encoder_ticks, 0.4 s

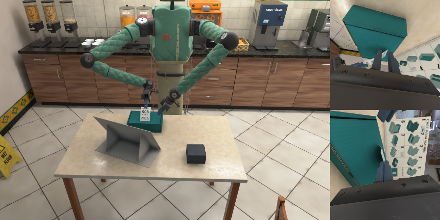R joints 66 50 -125 133 -19 -89 26, 544 -203 153, 87 -5 -50, 50 -3 87, 0. L joints 98 15 -140 108 -114 7 14, 617 -97 147, -2 -57 -82, 100 -6 2, 18. Torso joints 904. Base. Camera 2132 -43 1136, -84 -1 -54, -1 100 1
2801,2616,631,3557,1826,1039,2342,0,3161,2216,455,3281,754,2133,2211,18,904,0,0,2048

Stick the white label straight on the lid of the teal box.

2770,2604,620,3535,1797,1034,2359,0,3108,2168,521,3237,752,2190,2228,18,903,0,0,2048
